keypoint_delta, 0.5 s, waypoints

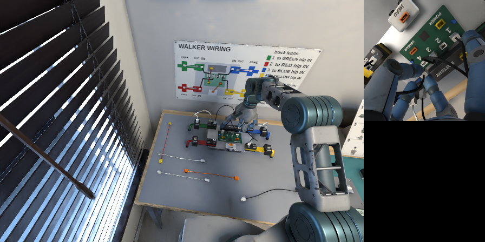R 302 682 561, 0 100 -1, 14 1 99, 3, tips 0 -15 156, 92 0 158, 0 7 157, -30 0 157. Base. Camera 806, 0 75 66, 100 0 0

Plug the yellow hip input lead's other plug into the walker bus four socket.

R500501500501501506500500497t500514492i500500500m500477484r500500500 B500500500
